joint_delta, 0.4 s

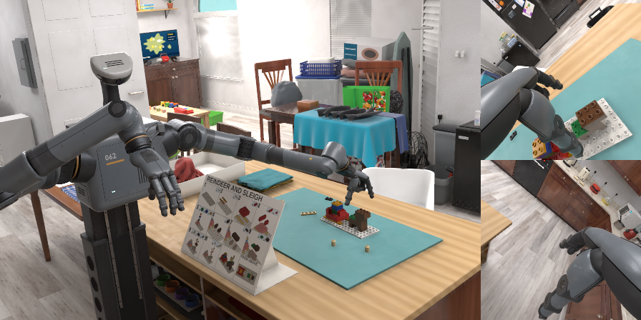R joints 75 67 -39 115 -108 97 -121, 495 -102 408, 0 0 -100, 100 0 0, 96, tips 17 -13 122, 29 106 123, 6 107 125, -18 107 121. L joints -6 68 5 81 32 -75 77, 427 742 135, 0 0 -100, -12 -99 0, 68, tips 17 11 122, 29 -103 124, 6 -44 75, -13 -40 66. Torso joints 756. Base. Camera 1529 -655 862, -75 58 -30, 63 77 -8

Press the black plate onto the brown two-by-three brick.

R501500500500500501501500t500500500 L433505573517512480503473t500481495i498520491m500500500r500500500 B500500500
